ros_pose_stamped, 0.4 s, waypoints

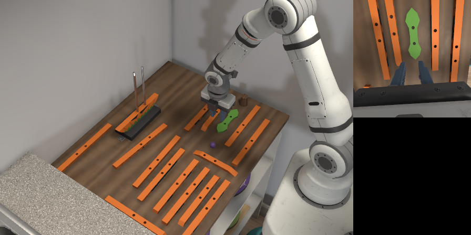R 463 -156 87, -2 -13 -99, -99 11 0, 28. Base. Camera 106 820 1168, 32 -60 -73, -88 -48 0
pose: {position: {x: 0.4628, y: -0.1556, z: 0.0870}, orientation: {x: 0.666, y: -0.743, z: 0.044, w: 0.052}}
gripper: {position: 0.0278}
base: {forward: 0.0000, left: 0.0000, turn_left: 0.000}

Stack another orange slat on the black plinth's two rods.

pose: {position: {x: 0.3857, y: -0.2031, z: 0.0501}, orientation: {x: 0.669, y: -0.744, z: -0.002, w: 0.001}}
base: {forward: 0.0001, left: 0.0000, turn_left: 0.000}
